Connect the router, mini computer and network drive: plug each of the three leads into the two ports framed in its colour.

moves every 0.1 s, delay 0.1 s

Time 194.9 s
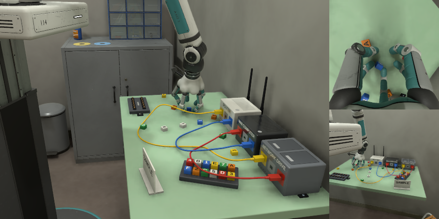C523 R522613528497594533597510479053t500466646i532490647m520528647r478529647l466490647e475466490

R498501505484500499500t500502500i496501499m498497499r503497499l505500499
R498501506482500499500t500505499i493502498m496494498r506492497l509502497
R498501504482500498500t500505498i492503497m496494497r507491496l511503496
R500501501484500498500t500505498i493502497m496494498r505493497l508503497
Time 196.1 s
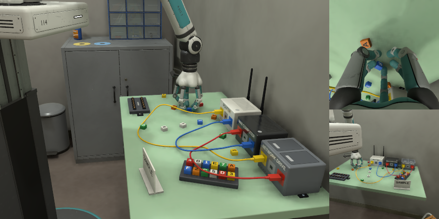C523 R522615528500600497597499477034t500477646i522493645m513518646r483523646l474491646e470468503

R499497499503500500500t500499500i501500500m500501500r499500500l499500500
R499494499506500501500t500503498i496501498m497496498r503496498l504502498
R498493499511500501500t500504497i494502497m496495497r504495497l506502497
R498493500516499501500r504495498
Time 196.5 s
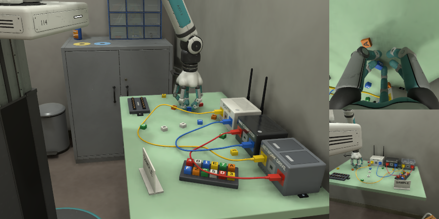C523 R522614528499600504597501477031t500478645i521493645m512517645r485522645l475491645e471467502

R499494499518500501500t500502499i497501499
R500495499519500502500t500501500
R499496499519500502500
R499497500519500501500l502503499
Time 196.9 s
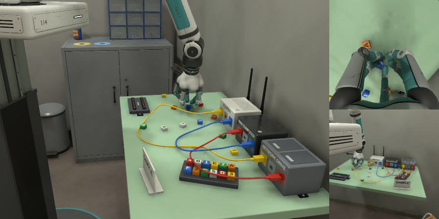C523 R522612529497595530597510479024t500481644i517495643m510514643r488521645l479491644e474464494

R499498500519500501500
R499498499519500501500
R500499497519500501500
R500500497519499501500
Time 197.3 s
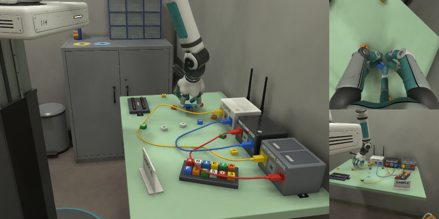C523 R522611530495584555597517482024t500481644i516495643m510514643r488521645l479491644e477468485

R499502496518499501500
R499503496516500501500
R499503497511500501500
R499503497
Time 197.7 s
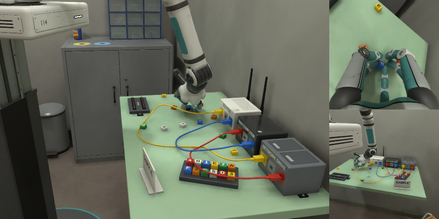C523 R522612529493568573597523488024t500481644i516495643m510514643r488521645l479491644e480477477

R499502497498500500500
R499502497493501499500
R499502499489500499500
R498502499487500499500r499497499
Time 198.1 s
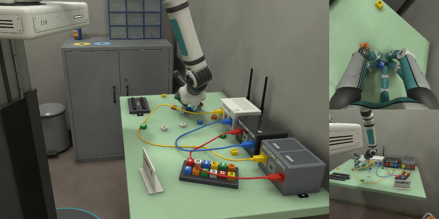C523 R522613528494571570597522486024t500481644i516495643m510514643r488521645l480491644e481478476

R498501500485500499500
R499501500484500499500
R499501501485500498500
R499500501486500498500
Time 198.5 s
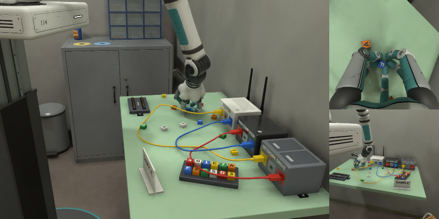C523 R522615527495585553597517482023t500481644i516495643m510514643r489520644l480491644e479472482

hold
R499499500497500500500
hold
hold
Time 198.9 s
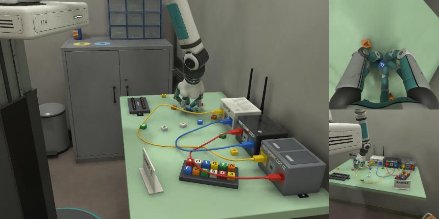C523 R522615527496590543597514481023t500481644i516495643m510514643r489521644l480491644e477469487

hold
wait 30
Rt500499500i501500500r498498500l500503500
Rt500494501i506498502m504505502r496501501l495501501
Rt500488502i513496503m508511503r493505502l490499502
